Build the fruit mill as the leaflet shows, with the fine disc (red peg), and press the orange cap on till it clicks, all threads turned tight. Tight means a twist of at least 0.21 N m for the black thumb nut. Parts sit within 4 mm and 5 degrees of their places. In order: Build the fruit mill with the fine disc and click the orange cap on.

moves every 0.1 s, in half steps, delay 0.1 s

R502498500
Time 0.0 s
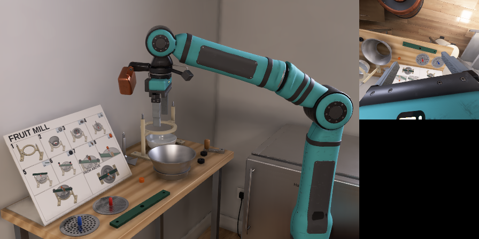C519 R485595532500600500484500401110

R505510511503500505500
R508530527510498512483
R513556550517498523500
R518576571524496532474
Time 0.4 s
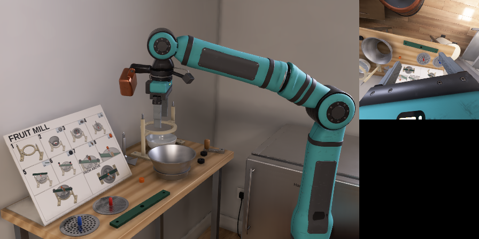C519 R485598534497600503484502401093

R522590584529494536500
R526594590531494539483
R528594591533492539500
R526592590533490541491
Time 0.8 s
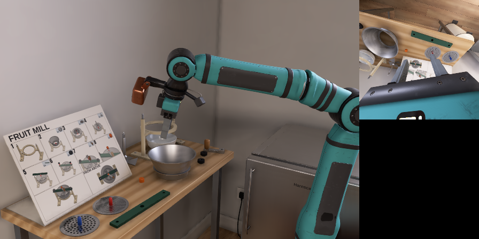C519 R488613547477596517486514402055

R524590588533488541500
R520588586533488541496
R516586583533486539500
R511582578531484539500
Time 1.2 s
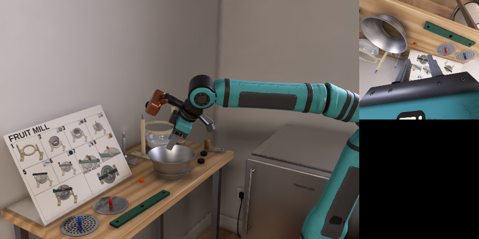C519 R491628562455584531487528405042

R504578571531484537500
R497572562527484534500
R491562549522486527500
R489548537516490518500
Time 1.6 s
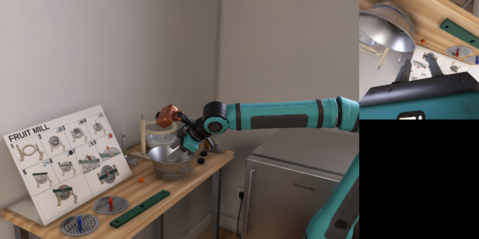C519 R492641573436567539488541410042

R491532523510494512500
R494518511
hold
hold
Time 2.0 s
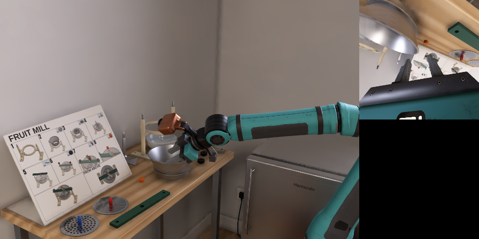C519 R490646577430560540489545412042

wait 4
R502496500
hold
hold
hold
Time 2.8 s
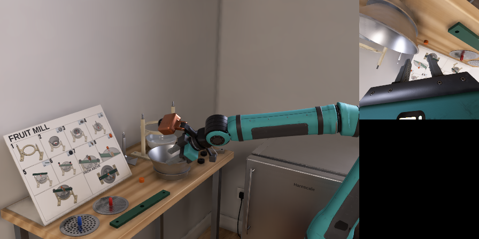C519 R490646577430560540489546412042

R502500500
R497512508
R492528515
R489542523
R488548527
R490544525
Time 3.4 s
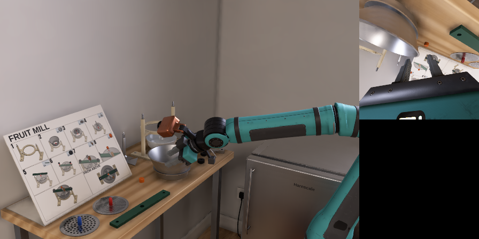C519 R489650579431560540489545412042

R495540521
R498526514
hold
hold
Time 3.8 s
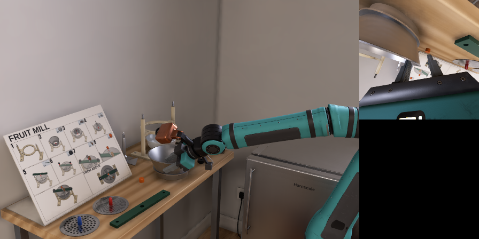C519 R487657583430560540489545412042

R502498500
R502498500500500500460
R502498500500500500460
R502498500500500500462
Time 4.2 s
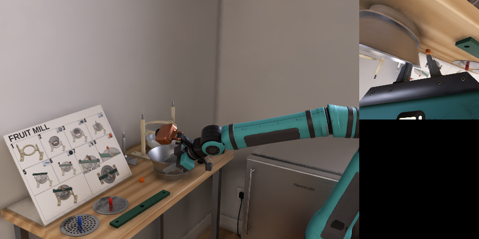C519 R487657583430560540489545412028

hold
hold
hold
R502484500
R502460500
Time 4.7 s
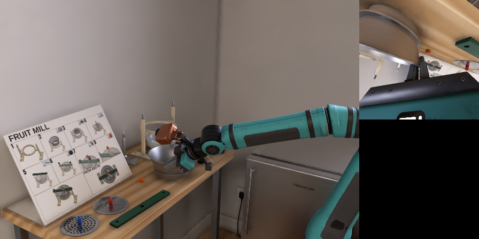C519 R487657583431560540489545412005

R501428508
R503400521502498500500
R503384539
R502378557502496500500
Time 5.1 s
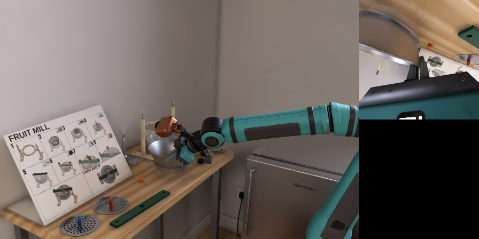C519 R487649584431560539489545411005

R500382571
R498390583
R495398592
R492406602504498501500
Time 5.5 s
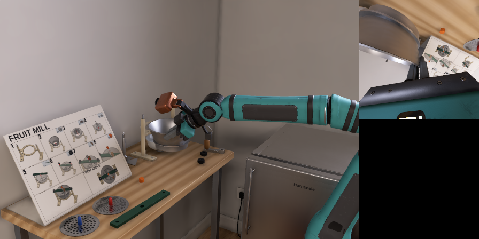C519 R487630595430561537491544411005

R488418609
R486430615
R481446621502498500500
R476462624
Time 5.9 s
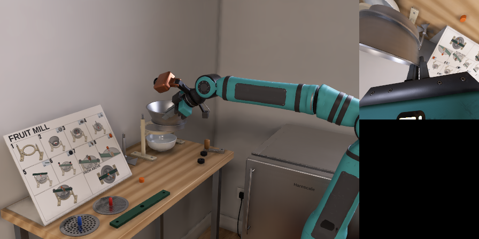C519 R484616612430561537492545411005

R470484625502496502500
R464510622504496503500
R462538608504496501500
R465564588502496500500
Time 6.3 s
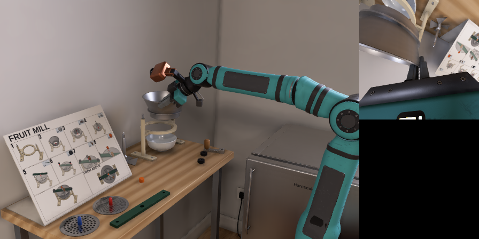C519 R479613632428560535494544411005

R475574561
R487570535
R496550514
hold
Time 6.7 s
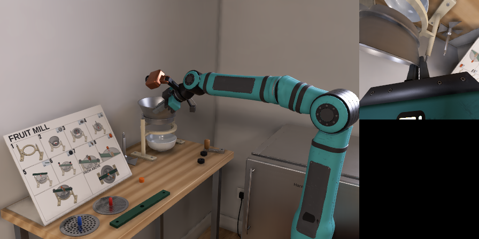C519 R474624645428560534496544411005

R502508498
hold
hold
R503496496504500501500
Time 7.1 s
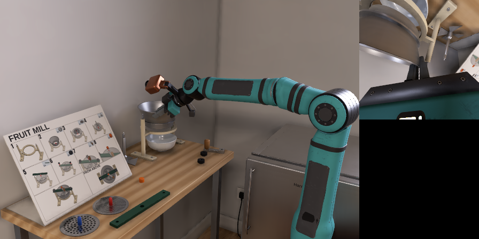C519 R474628646428560534495544411005

hold
hold
hold
R500500498
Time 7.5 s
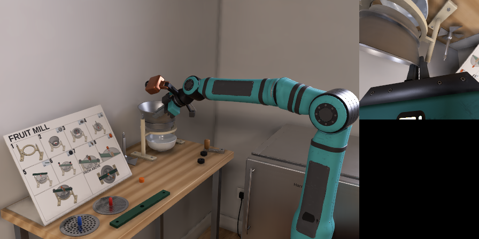C519 R474628645428560534495545411005

R498504500500500498500
R498508500
R500510498
R502512498
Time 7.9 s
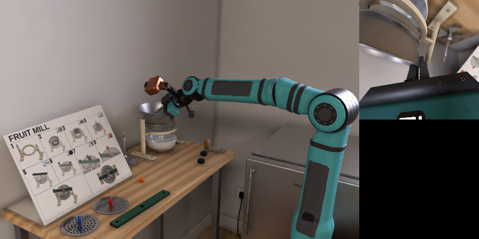C519 R473630646428561534496545411005

R503512496
R502510498
R502510498
R502510498
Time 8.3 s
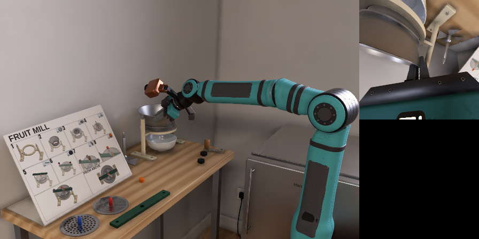C519 R473632645428561534496545411005

R502510498
R502510498
R502510498
R502512498
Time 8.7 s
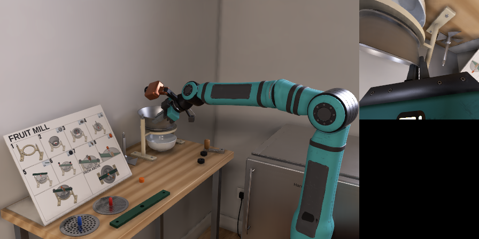C519 R473634645428561534496545411005

R502510498
R502506498
hold
R502496498
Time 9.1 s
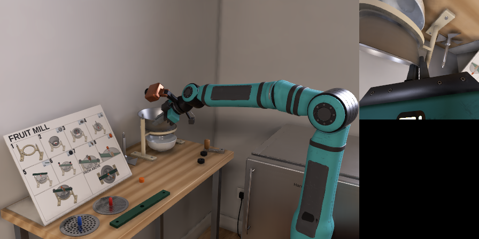C519 R473636645428561534496545411005

hold
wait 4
R500496498500500500527
hold
hold
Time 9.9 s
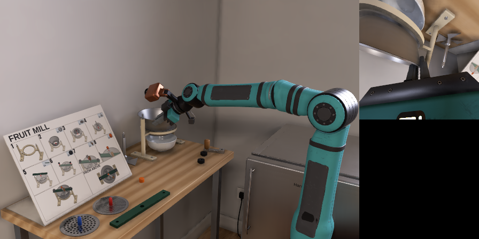C519 R473636645428561534496544410017

R502498498
R505486493
R511466481
R514450472500502500500
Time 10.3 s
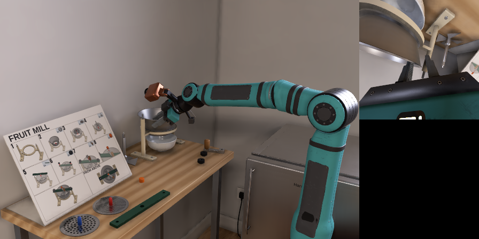C519 R473635645428561534496544411032

R517446466496504497500
R510456455491508493500
R503470436484514486500
R495480410477518481500
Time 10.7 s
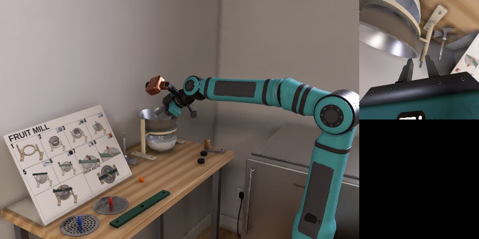C519 R475628639431563534494542409032

R488488385471518476500
R482496370467516473500
R477502361466514471500
R474508357468510471500
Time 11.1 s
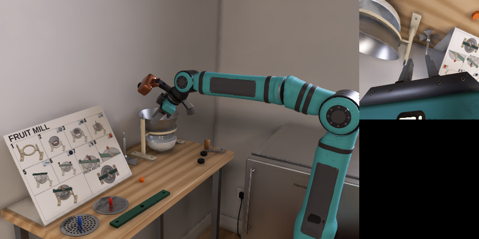C519 R473626621443577529490528405032

R472510357469508473500
R470512356475506478500
R468514358478504483500
R464520357482504487500
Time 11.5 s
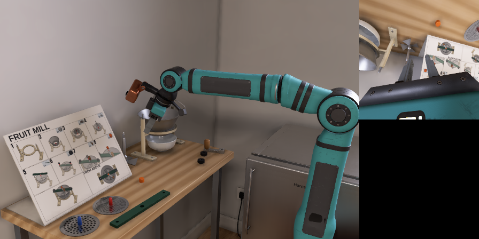C519 R468628598457588519488515402032

R461524361485502490500
R457532365489502492500
R456538367493502495500
R454546370494504497500
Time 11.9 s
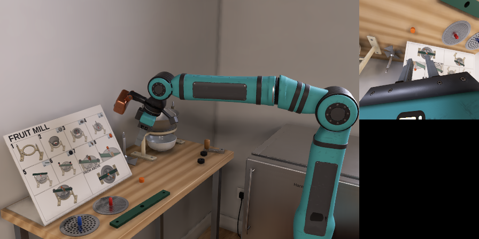C519 R462632575463592513486509401032

R453552374494504499500
R450562380494504497500
R450572386492504497500
R450582398493504495500
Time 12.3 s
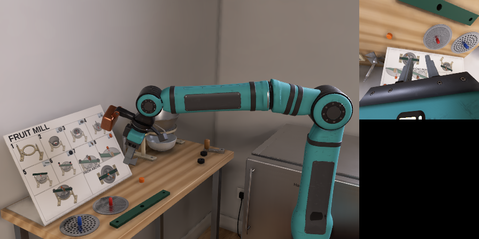C519 R454641555465593512484507402032

R451590416489504494500
R460590442489502494500
R468580467491502495500
R482556485
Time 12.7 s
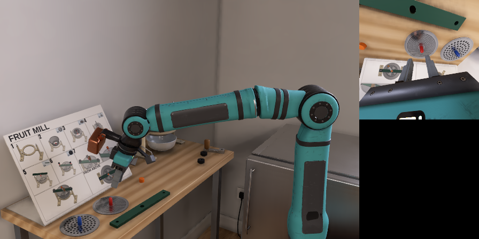C519 R446656541468595508482502402032

hold
R498508500498500500500
hold
hold
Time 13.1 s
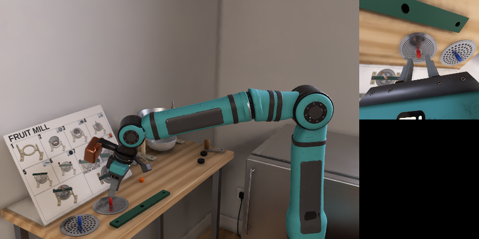C519 R444662540470595507481501402032

hold
R497518504
R491536505
R485550506
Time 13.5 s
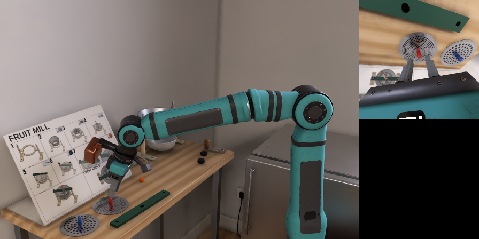C519 R444663541470595506481500402032

R485548504
R490530503
R496514501
hold
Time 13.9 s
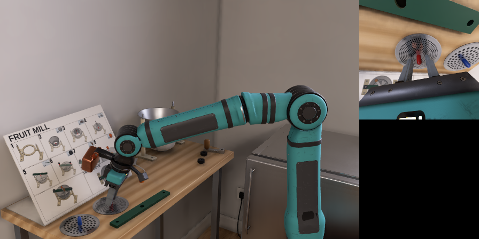C519 R441671541470595506481500402032

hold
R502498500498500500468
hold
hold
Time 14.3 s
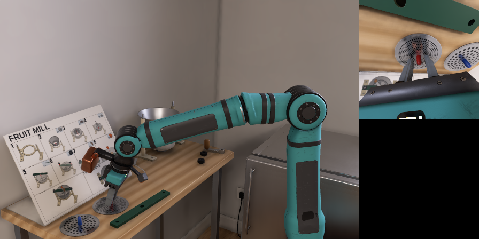C519 R441671541470595506481500402019

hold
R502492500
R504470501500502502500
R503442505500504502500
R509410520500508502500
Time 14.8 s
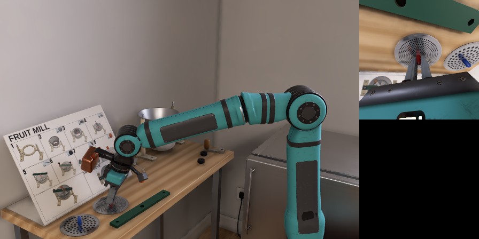C519 R441670541470595506481500402011

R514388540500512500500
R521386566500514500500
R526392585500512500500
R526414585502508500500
